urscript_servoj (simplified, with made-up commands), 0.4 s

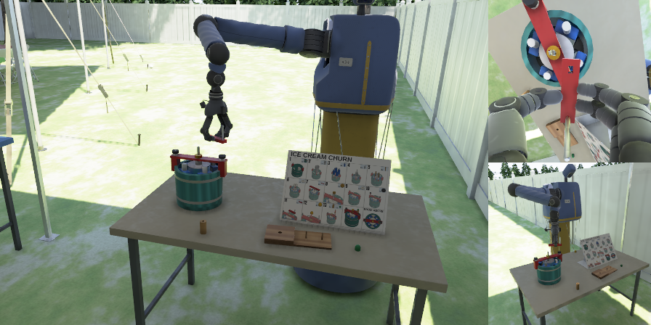R joints 111 64 -120 99 -78 6 -31, 717 -554 300, 0 -1 -100, -90 44 0, 20, tips 0 -23 158, 15 20 160, -15 20 159. Torso joints 783. Base. Camera 2317 -8 822, -91 -24 -35, -26 97 1
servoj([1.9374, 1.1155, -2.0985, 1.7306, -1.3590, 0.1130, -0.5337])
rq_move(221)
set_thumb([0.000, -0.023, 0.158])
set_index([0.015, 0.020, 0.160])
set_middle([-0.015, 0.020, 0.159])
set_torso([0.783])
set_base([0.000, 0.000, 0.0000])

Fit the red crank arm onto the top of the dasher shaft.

servoj([1.9170, 1.0926, -2.1078, 1.6764, -1.3327, 0.1134, -0.7933])
rq_move(246)
set_thumb([0.000, -0.013, 0.153])
set_index([0.015, 0.010, 0.156])
set_middle([-0.015, 0.011, 0.155])
set_base([0.000, 0.000, 0.0002])
